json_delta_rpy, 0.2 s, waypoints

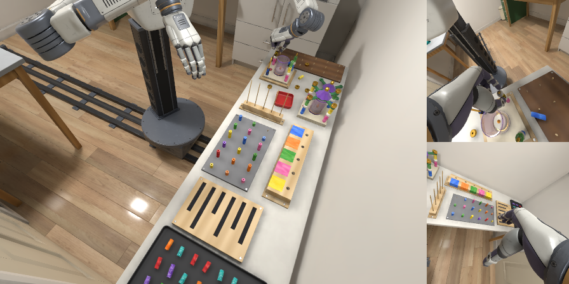R 504 -149 1088, 0 0 -100, 100 0 0, 96, tips 15 -12 123, 21 106 124, 4 106 125, -13 107 122, -28 104 102. L 430 383 908, -9 22 -97, 92 39 0, 11, tips 16 -28 124, 16 -65 126, 7 -43 67, -10 -41 59, -22 -40 54. Base. Camera 1014 -471 1517, -44 38 -81, 61 79 4

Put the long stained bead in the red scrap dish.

{"right": {"position": {"x": 0.2, "y": 0.0, "z": -0.3}}, "left": {"position": {"x": 0.0, "y": 0.0, "z": 3.0}, "grip": 0.12, "thumb": {"thumb_x": -1.0, "thumb_y": 0.8, "thumb_z": 0.0}, "index": {"index_x": -0.8, "index_y": -0.4, "index_z": -0.1}, "middle": {"middle_x": 0.0, "middle_y": 2.0, "middle_z": 4.0}, "ring": {"ring_x": 0.0, "ring_y": 0.9, "ring_z": 3.9}, "little": {"little_x": 1.0, "little_y": 0.0, "little_z": 2.0}}, "base": {"forward": 0.1, "left": 0.1, "turn_left": 0.0}}
